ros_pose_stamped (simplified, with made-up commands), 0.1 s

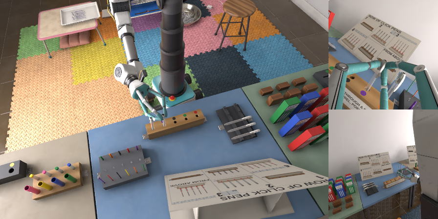R 453 -271 884, 98 18 3, 18 -98 0, 5, tips 0 -13 199, 5 5 198, -5 5 199. Camera 827 -406 1556, -50 20 -84, 43 90 -4
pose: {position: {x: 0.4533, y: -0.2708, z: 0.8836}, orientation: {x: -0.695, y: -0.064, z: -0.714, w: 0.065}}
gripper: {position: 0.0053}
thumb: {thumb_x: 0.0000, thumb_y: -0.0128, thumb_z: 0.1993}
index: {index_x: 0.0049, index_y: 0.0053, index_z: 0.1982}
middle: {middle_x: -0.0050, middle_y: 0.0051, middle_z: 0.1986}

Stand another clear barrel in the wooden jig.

pose: {position: {x: 0.4536, y: -0.2703, z: 0.8834}, orientation: {x: -0.696, y: -0.063, z: -0.713, w: 0.065}}
gripper: {position: 0.0000}
thumb: {thumb_x: 0.0000, thumb_y: -0.0088, thumb_z: 0.1983}
index: {index_x: 0.0019, index_y: 0.0023, index_z: 0.1972}
middle: {middle_x: -0.0010, middle_y: 0.0021, middle_z: 0.1975}
